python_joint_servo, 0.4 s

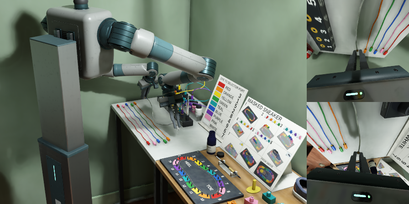R joints 63 31 -106 102 66 -99 33, 433 -263 895, -21 -49 -85, 75 -63 17, 12. L joints 40 12 -59 78 11 -105 -54, 641 168 890, 21 47 -86, -97 22 -11, 11. Torso joints 928. Base. Camera -1036 -1377 1813, 69 61 -39, 66 -75 -1
right.servo_j([1.092, 0.541, -1.843, 1.780, 1.150, -1.730, 0.567])
right.gripper.move(0.012)
left.servo_j([0.696, 0.202, -1.029, 1.360, 0.187, -1.838, -0.950])
left.gripper.move(0.011)
torso.move(0.928)
base.move(0.000, 0.000, 0.000)

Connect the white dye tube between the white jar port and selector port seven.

right.servo_j([1.104, 0.630, -1.729, 1.995, 1.023, -1.711, 1.000])
right.gripper.move(0.000)
left.servo_j([0.649, 0.227, -0.802, 1.523, 0.301, -1.845, -0.788])
left.gripper.move(0.000)
